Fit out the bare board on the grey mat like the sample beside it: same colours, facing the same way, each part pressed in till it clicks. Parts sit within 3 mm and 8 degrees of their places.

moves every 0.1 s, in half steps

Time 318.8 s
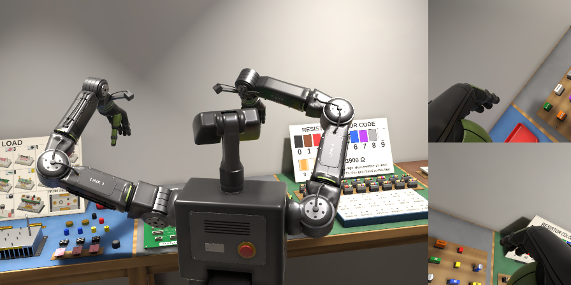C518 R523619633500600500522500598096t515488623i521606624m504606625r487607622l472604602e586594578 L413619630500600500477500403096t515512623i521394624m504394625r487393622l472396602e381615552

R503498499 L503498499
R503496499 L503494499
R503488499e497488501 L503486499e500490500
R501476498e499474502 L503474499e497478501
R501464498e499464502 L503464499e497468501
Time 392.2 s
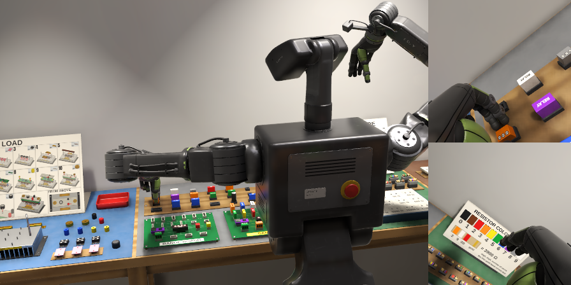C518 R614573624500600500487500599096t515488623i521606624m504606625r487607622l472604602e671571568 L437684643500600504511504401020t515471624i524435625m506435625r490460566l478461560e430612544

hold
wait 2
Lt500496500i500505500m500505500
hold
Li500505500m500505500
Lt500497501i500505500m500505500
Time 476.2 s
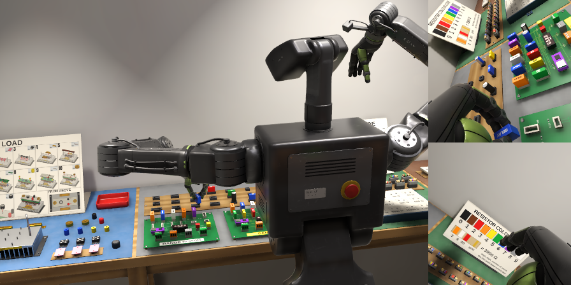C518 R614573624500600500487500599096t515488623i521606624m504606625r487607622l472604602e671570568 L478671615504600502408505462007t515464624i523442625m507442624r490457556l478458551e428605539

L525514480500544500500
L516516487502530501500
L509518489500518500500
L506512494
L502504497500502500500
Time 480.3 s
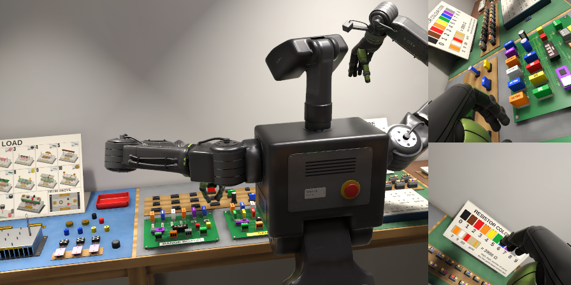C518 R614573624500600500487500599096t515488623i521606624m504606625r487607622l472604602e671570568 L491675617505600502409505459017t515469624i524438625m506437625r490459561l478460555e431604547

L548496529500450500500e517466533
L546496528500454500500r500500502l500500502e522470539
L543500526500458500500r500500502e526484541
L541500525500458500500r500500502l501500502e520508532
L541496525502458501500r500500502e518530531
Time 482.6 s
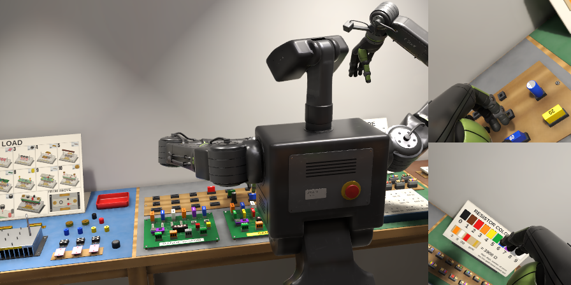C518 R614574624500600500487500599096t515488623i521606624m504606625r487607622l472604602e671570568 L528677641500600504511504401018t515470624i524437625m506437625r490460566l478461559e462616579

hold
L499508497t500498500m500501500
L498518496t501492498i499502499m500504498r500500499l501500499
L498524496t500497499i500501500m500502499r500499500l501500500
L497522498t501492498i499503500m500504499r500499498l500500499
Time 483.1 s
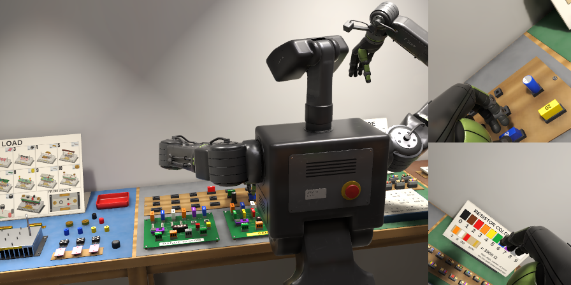C518 R615574624500600500487500599096t515488623i521606624m504606625r487607622l472604602e671570568 L528681641500600504511504401011t515465623i524438625m506440624r490460566l479461559e462618579

L499516497500500500500t501489497i499505499m500505499r500500497l500500497
L499510497t501489496i499506498m500505498r500500497
L499506497t499508502i501498501m500496501r500500502l500500501
Lt499510503m500496502r500500502l500500502
Lt499510502i501497501m500495502r500500502
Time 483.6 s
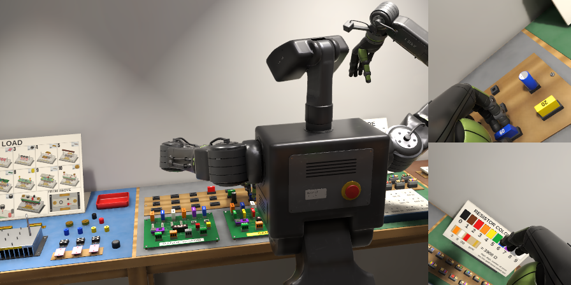C518 R615574624500600500487500599096t515488623i521606624m504606625r487607622l472604602e671570568 L528683641499600504511504401015t515468625i524438625m506438625r490460565l478461558e463620579

Lt500503501m500499501r500500501l500500501
Lt500493500i500505500m500505500
Li500505500
Lt500492499i500505500m500506499
Lt500494500i500506500m500506500
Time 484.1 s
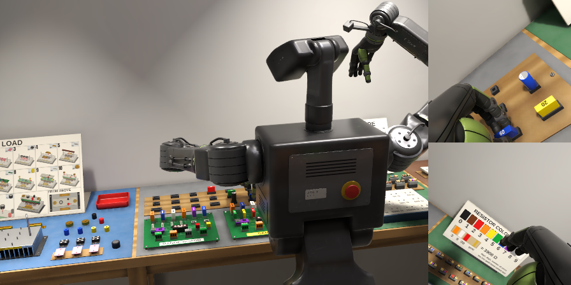C518 R615574624500600500487500599096t515488623i521606624m504606625r487607622l472604602e671570568 L528683641500600504511504401007t515464625i524442626m506442626r490460566l478461559e463620579

Lt501495498i499502499m500502499
Lt502486495i498506498m500506497r500500498l501500499
Lt503477490i497509495m499509494r500500497l501500497
Lt503475489i498512495m499511494
L498496499t503476490i498513495m499512494r500500497l501500497
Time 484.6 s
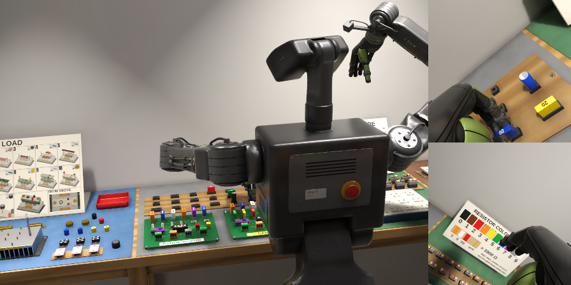C518 R615574624500600500487500599096t515488623i521606624m504606625r487607622l472604602e671570568 L528683641500600504511504401003t515461624i524443625m506443625r490460563l479461557e463620579

L498488499r500500497e501488503
L498478499l500500498
L498462496r500500497l500500498
L491450492500494500500
L468450476500478500500r500499497l500499498
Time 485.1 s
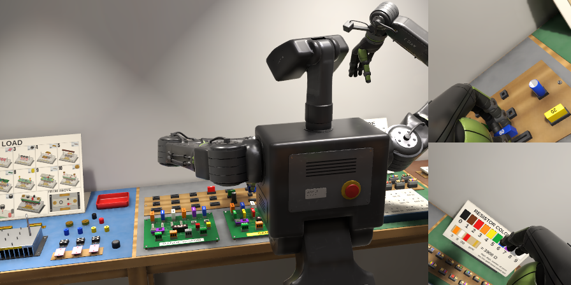C518 R615574624500600500487500599096t515488623i521606624m504606625r487607622l472604602e671570568 L527674640499600504515504401003t515462624i524443625m506443625r490460559l479460553e462615579

L442462457500460500500
L419478444500446500500e467494478
L406492436498436499500r499499499l500499499e463498473
L398500430498430499500e462506467
L396500429500428500500e461508465
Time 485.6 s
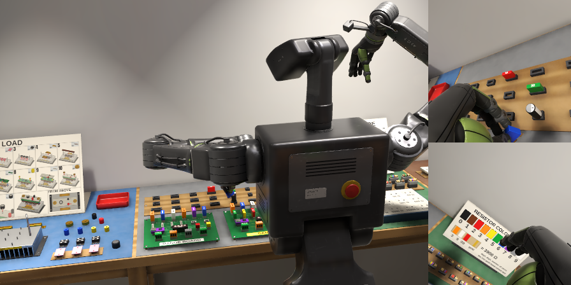C518 R614573624500600500487500599096t515488623i521606624m504606625r487607622l472604602e671570568 L506671626498600503560503420002t515461624i524443626m506445625r490458557l478459552e452614572

L398500430499428502500m499509495r500499499l500499499e461500465
L399500428499428502500e462474467
L400498430500428500500e462450467
L403500433498432499500e466442468
L411502439497438501500e469450467
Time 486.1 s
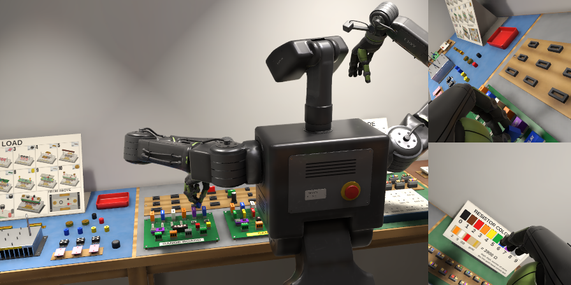C518 R614574624500600500487500599096t515488623i521606624m504606625r487607622l472604602e671571568 L478671608497600501597503474002t515461624i524443626m506445625r490458556l478458551e441606562

L423504447497446501500e470478461
L441510459500458500500e479498470
L458524470500468500500
L476524482499482502500
L488516492499492502500t503478491i497514494m500509496r500499500
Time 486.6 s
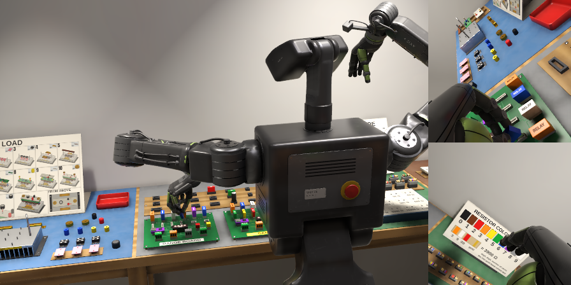C518 R614574624500600500487500599096t515488623i521606624m504606625r487607622l472604602e671570568 L464676598497600499599503510002t515461624i524443626m506445625r490458556l478458551e435605555

L498510496
hold
hold
hold
hold
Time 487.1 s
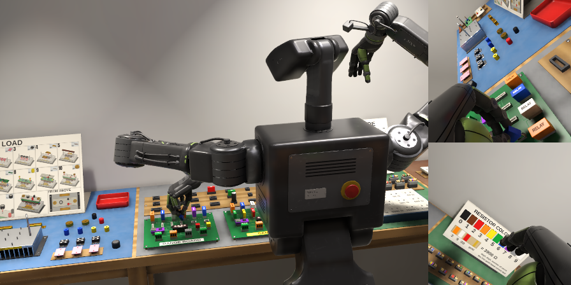C518 R614573624500600500487500599096t515488623i521606624m504606625r487607622l472604602e671570568 L463677597497600499599504511001t514460624i525443625m507444625r490457556l478458551e435605555

hold
hold
L501498498
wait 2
Lt505479491m498511494
L501496498
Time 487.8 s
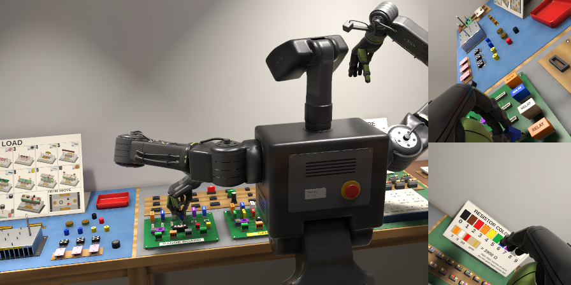C518 R614574624500600500487500599096t515488623i521606624m504606625r487607622l472604602e671570568 L464677598497600499599504511001t514460624i524443625m507444625r490457556l478458551e435605555

L501486498
L503474499500502500500
L513460506497508501500e507476512
L529452517495516504500e522456531
L551462531492528509500e545450559
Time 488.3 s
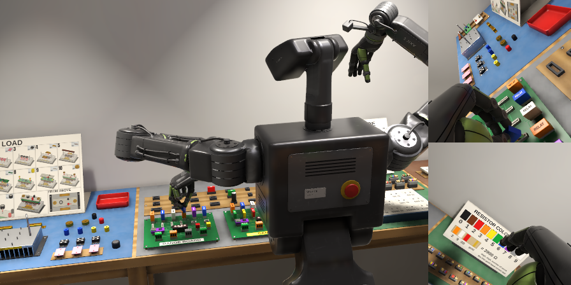C518 R614573624500600500487500599096t515488623i521606624m504606625r487607622l472604602e671570568 L466670599496600498600504507001t514460624i525443625m506444625r490457556l478458551e437600558

L568480542488538511500e564454573
L573492546488542514500e576458574
L573496546490542515500e576474567
L572498543492542516500e574490558
L572498540493542514500e574496551
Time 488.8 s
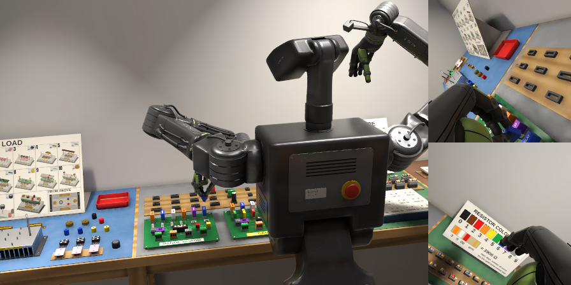C518 R615573624500600500487500599096t515488623i521606624m504606625r487607622l472604602e671570568 L485666612479598492592517466001t514460624i525443625m506444625r490457556l478458551e457591576

L571500542493542514500
L572498543495542516500t505479491i496515494m500510495
L573500541496542517500
L572498540498542518500
L571498542501542517500
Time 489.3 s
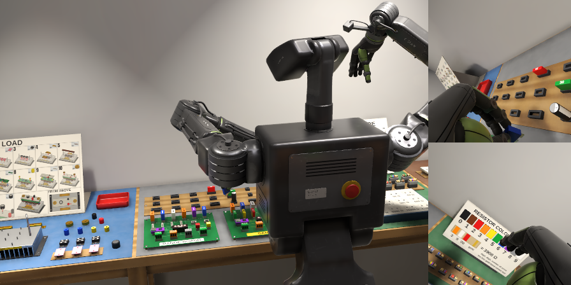C518 R615574624500600500487500599096t515488623i521606624m504606625r487607622l472604602e671570568 L505667624462592499568527432001t514460624i524443626m506444625r490457556l478458551e477591587

L569500541501540517500
L568500538502540518500
L568500538503542517500
L567510540503542517500
L561522535505538515500
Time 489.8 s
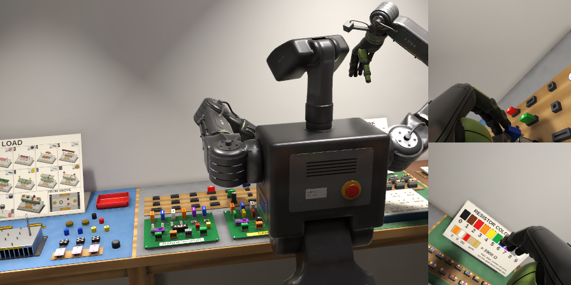C518 R615574624500600500487500599096t515488623i521606624m504606625r487607622l472604602e671570568 L524668636450585518531537412001t514460624i524443626m506444625r490457556l478458551e494592591

L539536521505524511500e523544505
L516544508502512504500e502560504
Re501502503 L502538501e494550501
L496522499e496530499
L497512498503500499500e500518500
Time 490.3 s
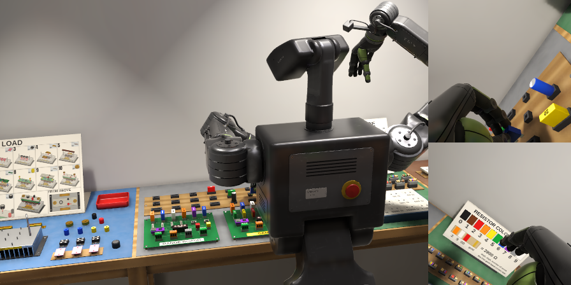C518 R614573624500600500487500599096t515488623i521606624m504606625r487607622l472604602e671570568 L530677640448582525518539410001t514460624i524443626m506444625r490457556l478458551e497604591

hold
hold
hold
hold
hold
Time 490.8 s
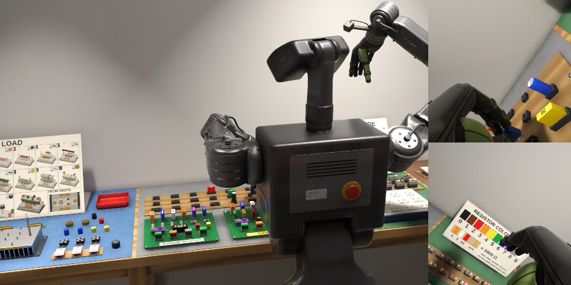C518 R615573624500600500487500599096t515488623i521606624m504606625r487607622l472604602e670571568 L530678640448581526518540410001t514460624i523443626m506444625r490457556l478458551e497604591

L495498497
L495498497
L497498498
hold
hold
L494502498492504494500e478506497
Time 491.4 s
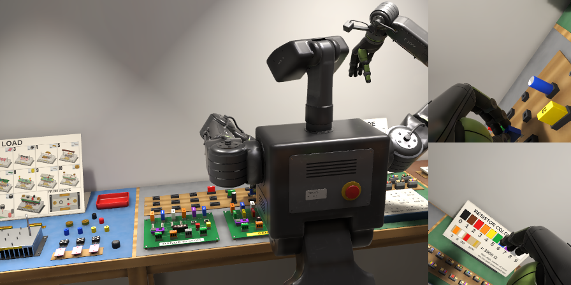C518 R615574624500600500487500599096t515488623i521606624m504606625r487607622l472604602e670571568 L530678640448581526518540410001t514460624i523443626m506444625r490457556l478458551e496604591

L490506501487510491500t505480492i497516493e460510495
L490508501492508494500e472514496
L494510498497502498500
L498506499
hold
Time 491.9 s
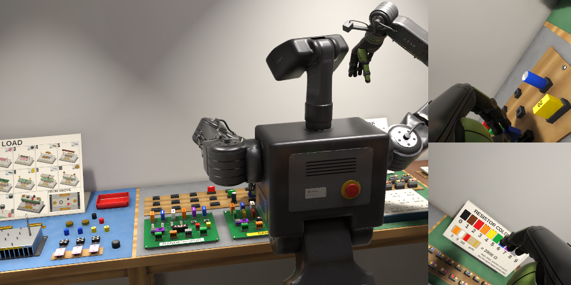C518 R614574624500600500487500599096t515488623i521606624m504606625r487607622l472604602e671570568 L528680640453585523515533407001t514460624i524443626m506444625r490457556l478458551e490607591

hold
hold
hold
hold
L499500497
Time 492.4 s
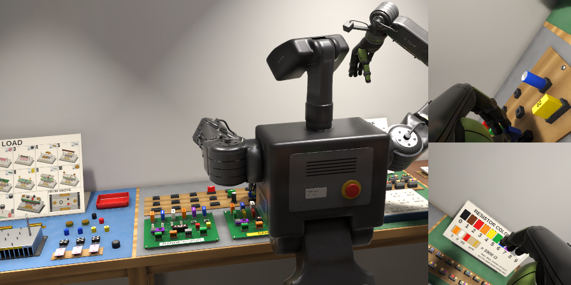C518 R614574624500600500487500599096t515488623i521606624m504606625r487607622l472604602e671570568 L528680640453585523515533407001t514461624i524443626m506444625r490457556l478458551e490607591

L499500497502502501500
L499500497
L499500497501500498500
hold
L498500499e492516497
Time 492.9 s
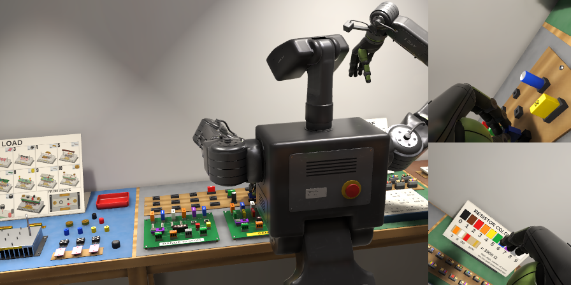C518 R615574624500600500487500599096t515488623i521606624m504606625r487607622l472604602e671570568 L529681640453585524515534407002t514461624i524443626m506445625r490457556l478458551e490608591

Le492520497
L497502498
hold
L499500497
hold
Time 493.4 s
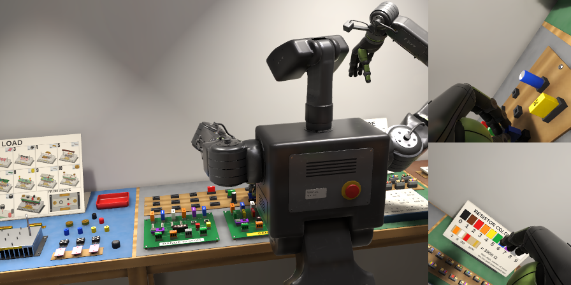C518 R615574624500600500487500599096t515488623i521606624m504606625r487607622l472604602e671570568 L529682640453585524515534407002t514461624i524443626m506445625r490457556l478458551e489610590

L498500499
L497502498
hold
L499500497
L499500497
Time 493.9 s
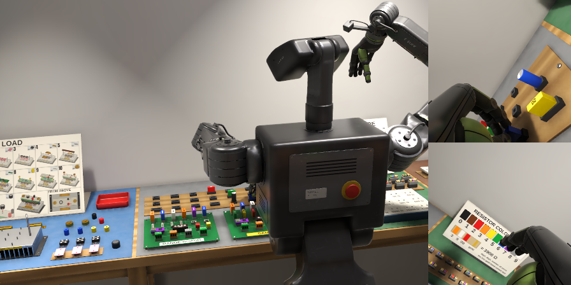C518 R615574624500600500487500599096t515488623i521606624m504606625r487607622l472604602e671570568 L529682640453585524515534407002t515461624i524443626m506445625r490457556l478458551e489611590

hold
hold
L498498499t503490497i498508497m499505498
Lt500501500i500501500m500501500
Lt500502500i500498500m500498500
Lt500504500i500496500m500495500
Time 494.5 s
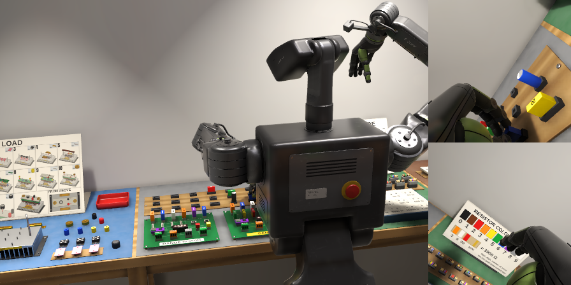C518 R615574624500600500487500599096t515488623i521606624m504606625r487607622l472604602e671570568 L529682640453585524515534407004t514463624i524442626m506444625r490457556l478458551e489611590

Lt501507500i500493500m500492500r500501502l500501501
Li500495499m500494500r500500504l501503503
L497494498i500498499m500497500r500501504l501502506
L497488498t500501500r500503504l501502505
L498478499498502496500r500502504l500500502
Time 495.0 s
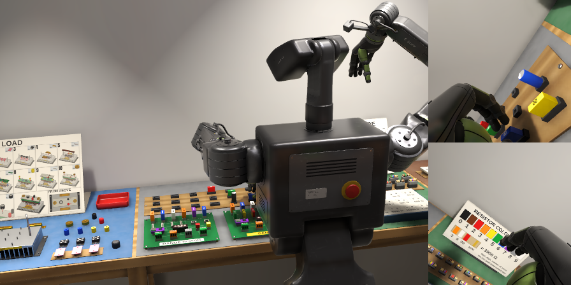C518 R615574624500600500487500599096t515488623i521606624m504606625r487607622l472604602e671570568 L529682640453585524515534407017t515469624i524437625m506437625r490458560l479460555e489610590

L498470499495504489500r500501505l500500502
L493474500489506476500
L490484501485508464500
L489490502481510459500l500500502
L489494502480512461500
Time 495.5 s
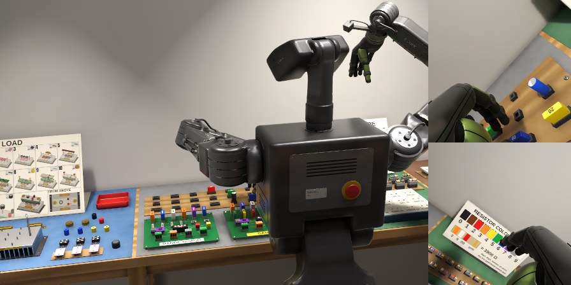C518 R614574624500600500487500599096t515488623i521606624m504606625r487607622l472604602e671570568 L528677641477596515515519403017t515469624i524437625m506437625r490460566l478461558e474606587

L492496502483510467500
L496498499486508474500
L496498499490506482500l501500500
L496498499493504488500
hold
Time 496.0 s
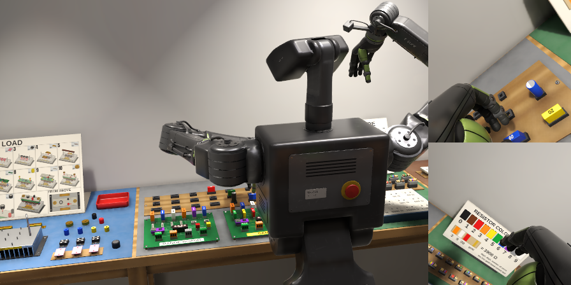C518 R615574624500600500487500599096t515488623i521606624m504606625r487607622l472604602e671571568 L528677641499600504511504401017t515469624i524437625m506437625r490460566l479461559e464607582

hold
hold
L498508496e502498501
L498520496
L497522498
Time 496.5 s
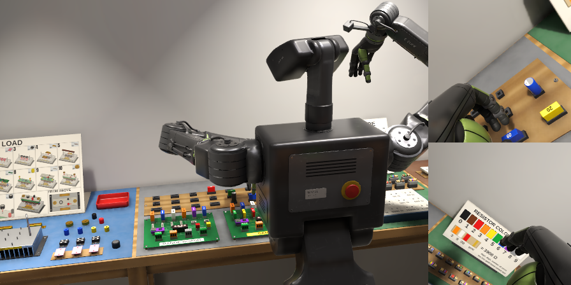C518 R615574624500600500487500599096t515488623i521606624m504606625r487607622l472604602e671571568 L528679641499600504511504401017t515469624i524437625m506437625r490460566l479461559e464607582

L497522498
L497518498
L498512499
hold
hold
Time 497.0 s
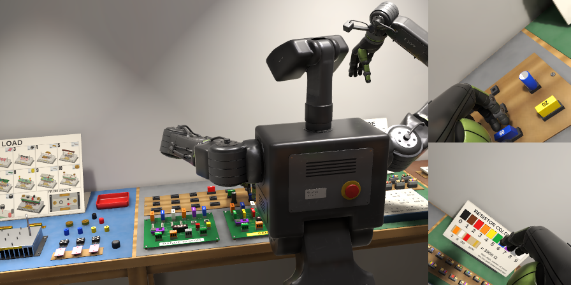C518 R614574624500600500487500599096t515488623i521606624m504606625r487607622l472604602e671571568 L528684641499600504511504401017t515469624i524437625m506437625r490460566l479461559e465610582

L498498496
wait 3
Lt500495500i500503500m500505500
hold
Lt500495500i500503500m500505500
Lt500496500i500504500m500505500
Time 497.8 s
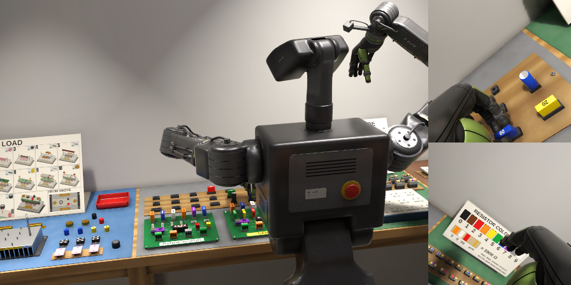C518 R615574624500600500487500599096t515488623i521606624m504606625r487607622l472604602e671571568 L528684641499600504511504401009t515465624i524440625m506442625r490460566l479461559e465610582

Lt500496500m500505500
Lt500501500i500504501m500500499
Lt500498499i500499500m500502499
Lt501489496i499503498m500506497r500500499l500500499
Lt502479492i498507496m499510496r500500497l500500497
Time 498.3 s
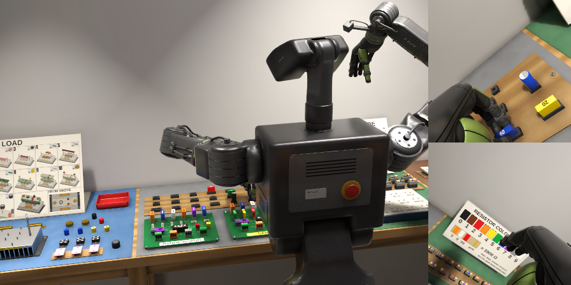C518 R615574624500600500487500599096t515488623i521606624m504606625r487607622l472604602e671571568 L528684641499600504511504401006t515464624i524442625m507444625r490460566l479461559e465610582

Lt503475490i498511496m499512494
L498494499r500500497l501500497
L498484499m499512494r500500497
L498468496l501499498
L498454496500498500500r500500497l500500498
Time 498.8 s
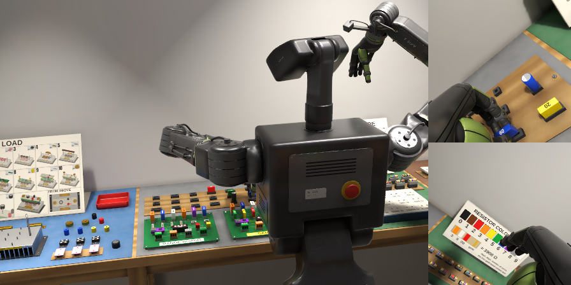C518 R615574624500600500487500599096t515488623i521606624m504606625r487607622l472604602e671571568 L528681640499600504511504401003t515462624i524443625m506444625r490460561l479460555e464608582

L483448486500486500500e489472495
L456454469501468498500r500499497l500500498e477474487
L429468451501452498500e465482480
L410488436498438499500e463498476
L401496432498430499500r499499499l500499499e463506473
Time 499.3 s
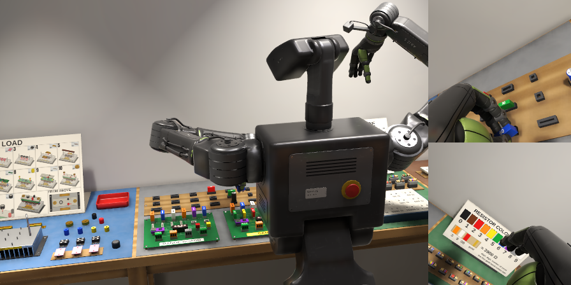C518 R615574624500600500487500599096t515488623i521606624m504606625r487607622l472604602e671571568 L516671633499600504538504408003t515462624i524443625m506444625r490459558l479460553e456603577

L398498430500428500500e462506470
L398500430499426502500e463510469
L398500430497426501500t502478491r500499499l500499499e458508463
L398500430497428501500e460510459
L400502430497430501500e458496455
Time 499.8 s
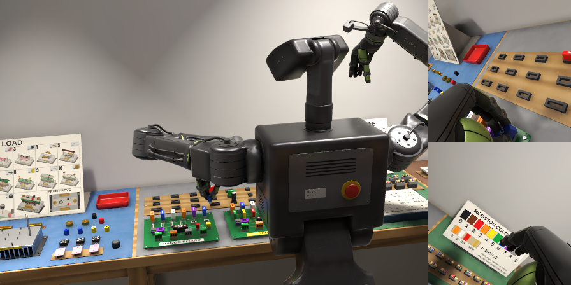C518 R614574624500600500487500599096t515488623i521606624m504606625r487607622l472604602e671571568 L486671613497600501591503459003t515462624i524443625m506444625r490458556l478458551e445606567

L407500434500434500500e463482459
L416502442499440502500
L432508450497450501500
L449514464498462499500
L468524476497476501500
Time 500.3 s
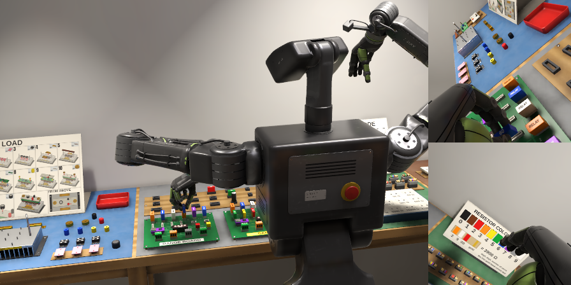C518 R614573624500600500487500599096t515488623i521606624m504606625r487607622l472604602e670571568 L465673599498600499600502509003t515462624i524443625m506444625r490458556l478458551e436605555

L483524489499488502500
L493516496
hold
L501500498
hold
L501498498
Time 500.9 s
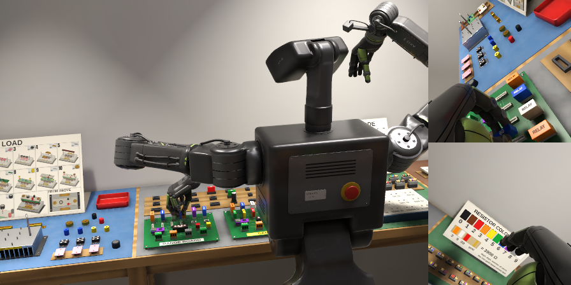C518 R614573624500600500487500599096t515488623i521606624m504606625r487607622l472604602e670571568 L463677598497600498599503514003t515462624i524443625m506444625r490458556l478458551e435607555

hold
hold
L503496499
hold
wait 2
L502508497500508500500
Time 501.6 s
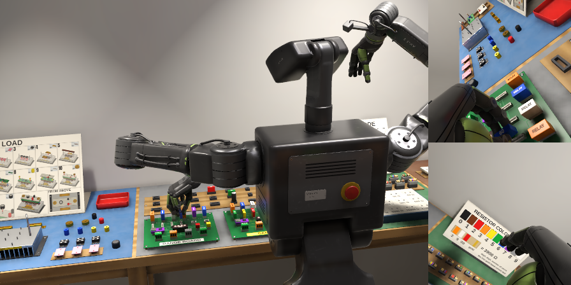C518 R614573624500600500487500599096t515488623i521606624m504606625r487607622l472604602e670571568 L463677598497600498599503513003t515462624i524443625m506444625r490458556l478458551e436607555

L502516497501514503500
L501516496
L501510498
L501508498500502500500
L499510497
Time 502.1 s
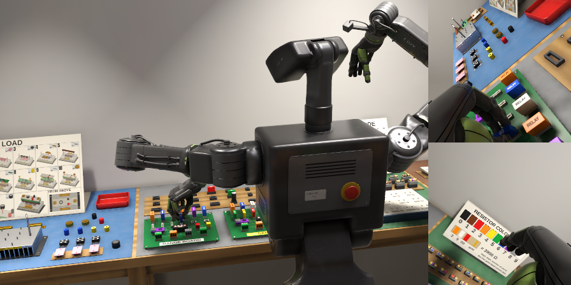C518 R614573624500600500487500599096t515488623i521606624m504606625r487607622l472604602e670571568 L464681598495600499600505507003t515462624i524443625m506444625r490458556l478458551e436608555

L499512497
L501514496498500499500
hold
L499512497
hold
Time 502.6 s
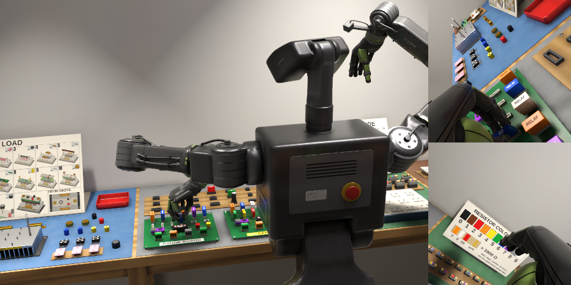C518 R615574624500600500487500599096t515488623i521606624m504606625r487607622l472604602e670571569 L464681597495600498600505507003t515462624i524443625m506444625r490458556l478458551e436609555

hold
L499512497t503474489i497512495m499514494r500499500
L499514497t504467483i497516493m499517491
L498518496t504466482
L499520494i497517492m500518490
L499522494
L499524494497500498500t506465481i497516493
